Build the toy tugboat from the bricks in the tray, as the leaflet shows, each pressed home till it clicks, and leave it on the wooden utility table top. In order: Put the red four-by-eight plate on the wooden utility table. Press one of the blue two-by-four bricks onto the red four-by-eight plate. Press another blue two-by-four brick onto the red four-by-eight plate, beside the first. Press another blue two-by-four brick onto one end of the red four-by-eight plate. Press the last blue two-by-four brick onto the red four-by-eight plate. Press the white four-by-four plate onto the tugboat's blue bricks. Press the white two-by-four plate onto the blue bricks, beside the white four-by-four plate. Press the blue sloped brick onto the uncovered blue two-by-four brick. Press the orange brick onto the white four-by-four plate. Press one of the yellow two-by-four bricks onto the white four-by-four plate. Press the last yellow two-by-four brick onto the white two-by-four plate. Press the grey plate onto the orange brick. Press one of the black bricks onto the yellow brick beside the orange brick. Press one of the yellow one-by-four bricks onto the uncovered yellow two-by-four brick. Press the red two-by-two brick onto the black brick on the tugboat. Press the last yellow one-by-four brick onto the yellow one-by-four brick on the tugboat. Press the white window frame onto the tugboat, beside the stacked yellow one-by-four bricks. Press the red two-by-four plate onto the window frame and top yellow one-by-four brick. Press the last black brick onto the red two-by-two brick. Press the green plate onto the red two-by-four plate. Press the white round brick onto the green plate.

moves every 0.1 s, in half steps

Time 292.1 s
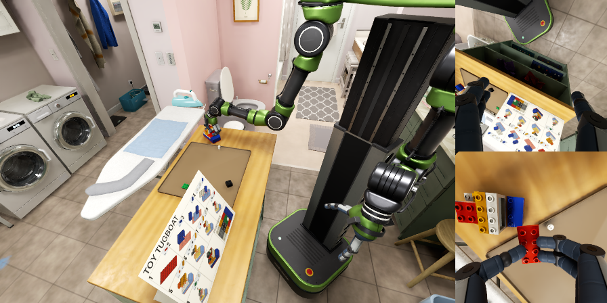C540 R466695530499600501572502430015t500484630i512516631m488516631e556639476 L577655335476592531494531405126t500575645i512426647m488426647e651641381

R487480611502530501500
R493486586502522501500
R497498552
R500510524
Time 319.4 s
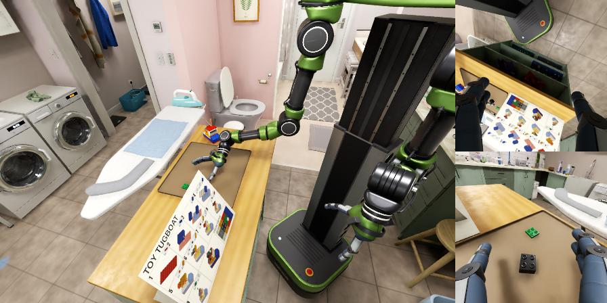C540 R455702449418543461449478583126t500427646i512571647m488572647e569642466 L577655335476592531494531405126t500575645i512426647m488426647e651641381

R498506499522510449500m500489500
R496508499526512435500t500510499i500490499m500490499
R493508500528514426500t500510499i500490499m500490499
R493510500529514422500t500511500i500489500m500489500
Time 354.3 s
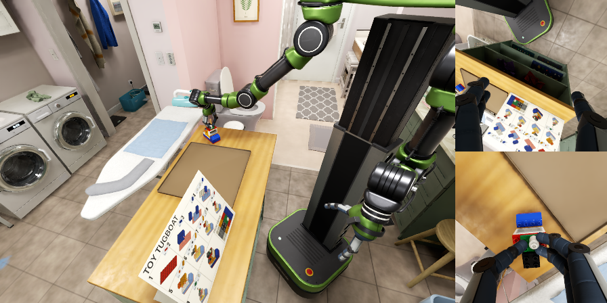C540 R464691546502600498420500440013t500485645i512517645m488513646e523618495 L577655335476592531494531405126t500575645i512426647m488426647e651641381

Ri500506500
Ri500507501
Ri500508501
hold
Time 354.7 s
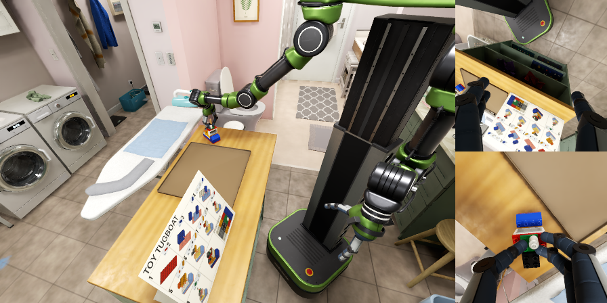C540 R464691546502600498420500440016t500485645i512524646m488513646e523618495 L577655335476592531494531405126t500575645i512426647m488426647e651641381

hold
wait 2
R503490500t500487501m500515501
R503480500t500486500i500502500m500519500
R503468500m500515500
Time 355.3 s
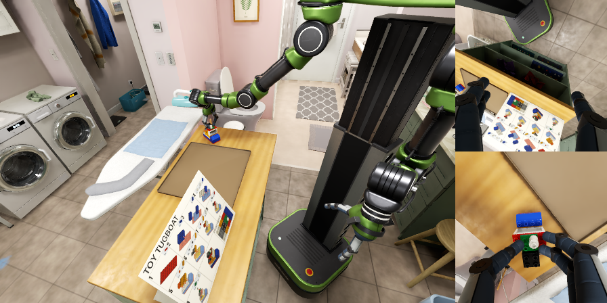C540 R464690546502600498420500440031t500477646i512526646m488523647e523618495 L577655335476592531494531405126t500575645i512426647m488426647e651641381

R501456498502500501500t500494500m500506500
R502440497506500509500m500500501
R505424496511500515500m500498500
R508412496515500523500
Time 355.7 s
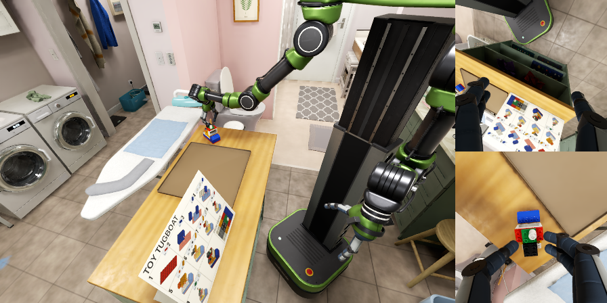C540 R464681546498600501420499440040t500471646i512528646m488529647e526621493 L577655335476592531494531405126t500575645i512426647m488426647e651641381

R508412496515500523500
R507436497512500518500
R504464498
hold
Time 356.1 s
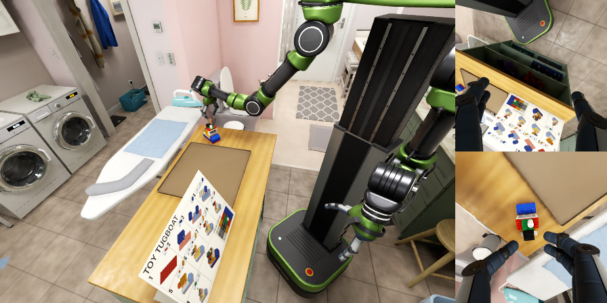C540 R464670545487599508420495440040t500471646i512528646m488528646e532626489 L578655335476592531494531405126t500575645i512426647m488426647e651641381

hold
hold
hold
hold
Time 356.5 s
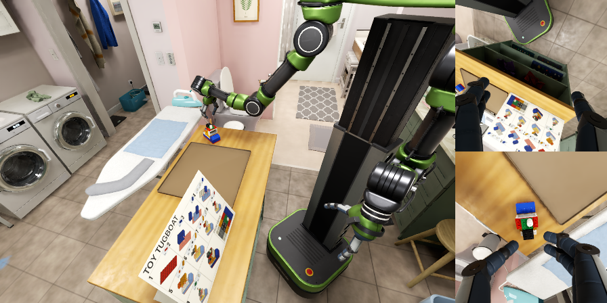C540 R464670545487599508420495440040t500471646i512528646m488528646e532626489 L577655335476592531494531405126t500575645i512426647m488426647e651641381

hold
hold
hold
hold
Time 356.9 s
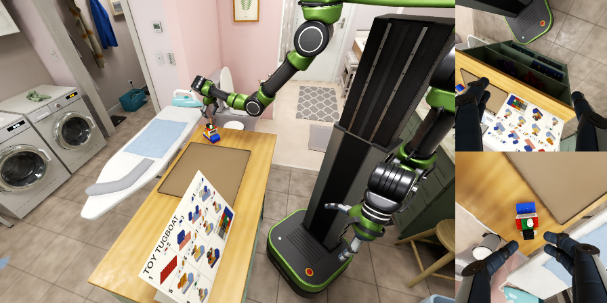C540 R464670545487599508420495440040t500471646i512528646m488528646e532626489 L577655335476592531494531405126t500575645i512426647m488426647e651641381

hold
hold
hold
hold
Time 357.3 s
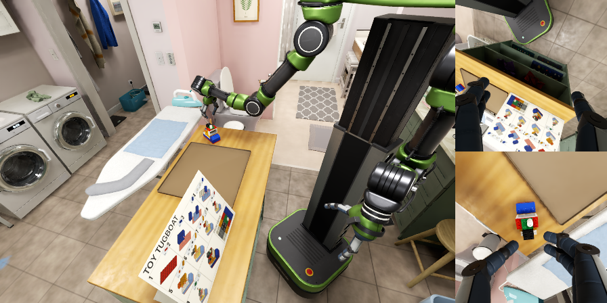C540 R464670545487599508420495440040t500471646i512528646m488528646e532626489 L577655335476592531494531405126t500575645i512426647m488426647e651641381

hold
hold
hold
hold
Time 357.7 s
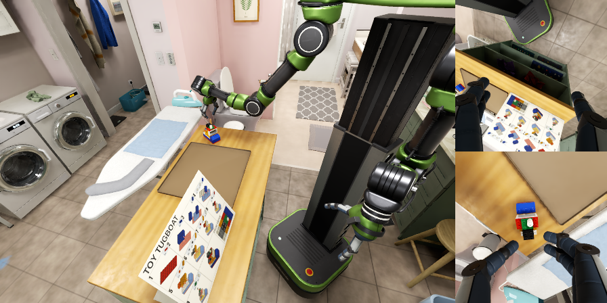C540 R464670545487599508420495440040t500471646i512528646m488528646e532626489 L577655335476592531494531405126t500575645i512426647m488426647e651641381

done
